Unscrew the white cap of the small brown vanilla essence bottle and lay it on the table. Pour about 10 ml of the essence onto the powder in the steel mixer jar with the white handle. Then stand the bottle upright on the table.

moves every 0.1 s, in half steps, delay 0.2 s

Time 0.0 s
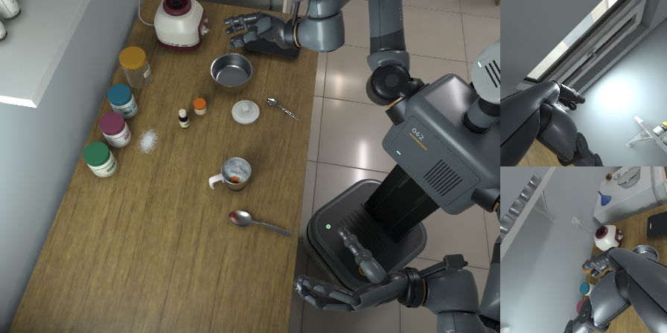C563 R495670420405523478489540591096t517487622i529606624m506607625r482607621e590668476 L535666290425504566566506575096t517513622i529394624m506393625r482393621e641736261

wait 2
Rr501490501
Rr504458495
Rr505437468
Rr504448448
Rr501476454
hold
Rr500500493
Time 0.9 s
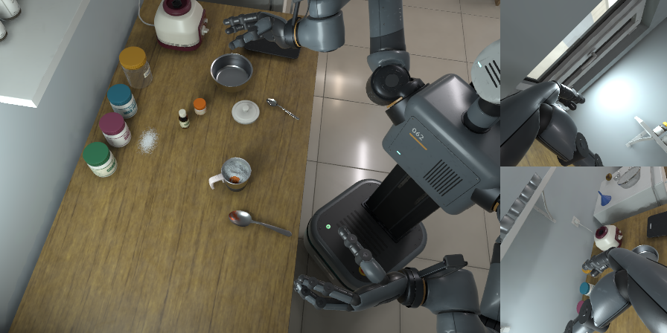C563 R495670420405523478489540591096t517487622i529606624m506607625r487540581e590668476 L535666290425504566566506575096t517513622i529394624m506393625r482393621e641736261

Rr500501497
hold
Lr501511502
Lr504542495
Lr505563468
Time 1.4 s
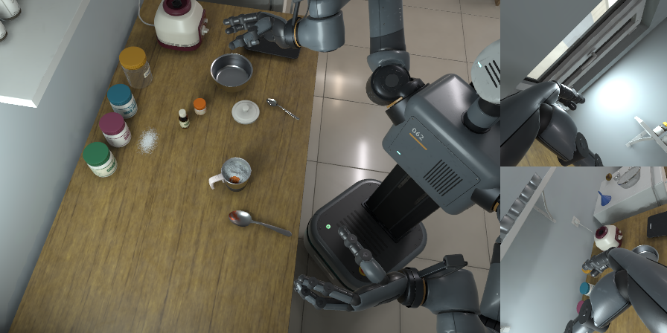C563 R495670420405523478489540591096t517487622i529606624m506607625r487541567e590668476 L535666290425504566566506575096t517513622i529394624m506393625r482393621e641736261

Lr504552450
Lr501524456
hold
Lr500501493
Lr500499495
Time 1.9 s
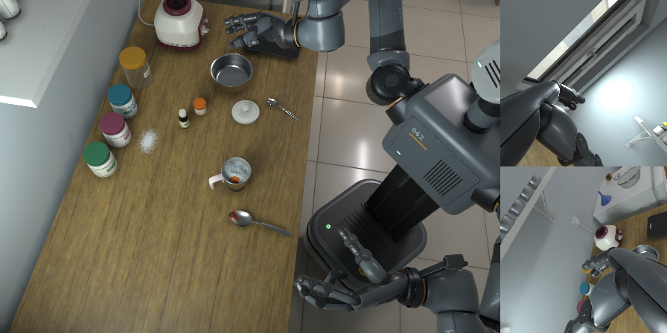C563 R495670420405523478489540591096t517487622i529606624m506607625r487541567e590668476 L535666290425504566566506575096t517513622i529394624m506393625r487460572e641736261

R498502500
R491508503496502497500
R479522507491504493500e477508502
R464540510488506488500e463514504
R451558514484510483500e449518502
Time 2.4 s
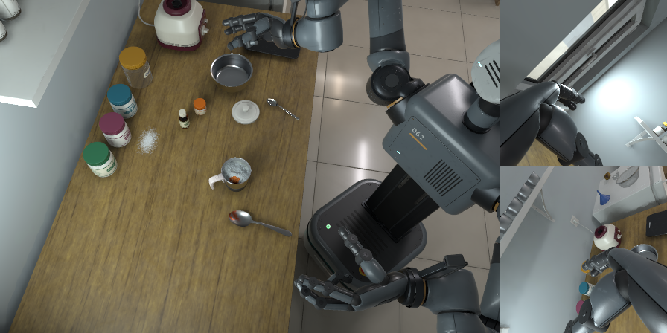C563 R493673421405525479491543590096t517487622i529606624m506607625r487541567e588668476 L535666290425504566566506575096t517513622i529394624m506393625r487459567e641736261

R441578515481512479500e438524498
R435598512482516475500e426528494
R434618506484518471500e417530487
R437638500489520468500e410534478
R442654495495522467500e406538467
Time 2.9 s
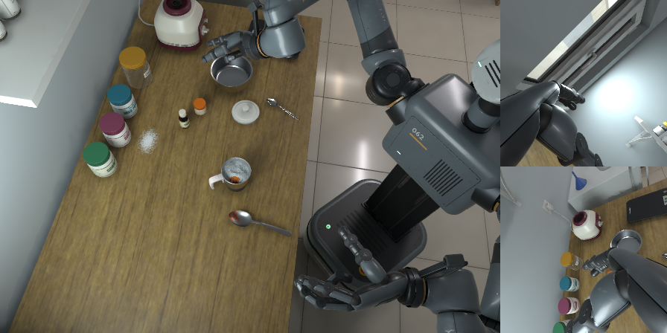C563 R477696424410541485513557581096t517487622i529606623m506607625r487541567e570675475 L535666290425504566566506575096t517513622i529394624m506393625r487459567e642736261

R453662492503524468500
R465662490513524470500
R477658492521522473500e413538438
R489644494528518478500e424528431
R494622499533516485500e433526427
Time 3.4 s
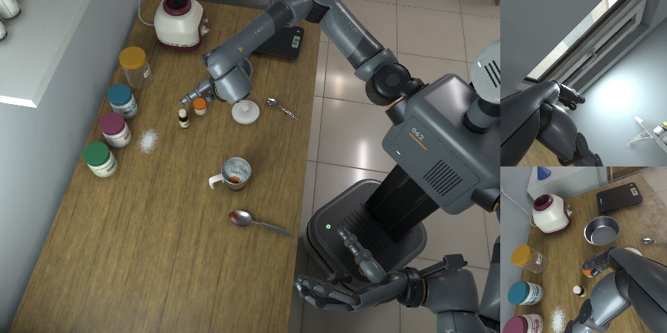C563 R466735423423564503543547577096t517487622i529606623m506607625r487541567e549683466 L535666290425504566566506575096t517513622i529394624m506393625r487459567e641736261

R497604506536512492500e441526424
R496580510539510498500e451518423
R494556511538506502500e461516429
R492536511534504505500e470514436
R492522511531502507500e478512446
